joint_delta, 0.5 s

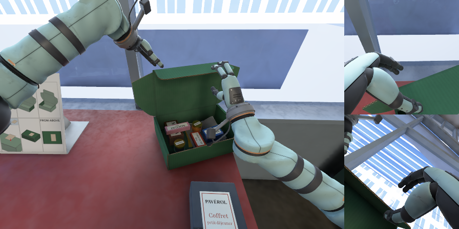R joints 55 44 -33 115 -29 -50 98, 634 -106 1087, 95 27 -14, 14 3 99, 50, tips 13 8 104, 18 71 106, 4 71 105. L joints 106 46 -54 66 104 -85 105, 702 66 1109, 5 -66 -75, -93 -31 21, 70, tips 13 2 104, 18 -81 106, 4 -81 106. Torso joints 157. Base. Head 2 24. Camera 217 3 1280, 79 3 -62, 3 -100 -1

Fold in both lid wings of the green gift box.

R463604551529677542532530t500482499i500517500m500518500 L460563533568485554506467t500483500i500517500m500515500 B500500500 E501500
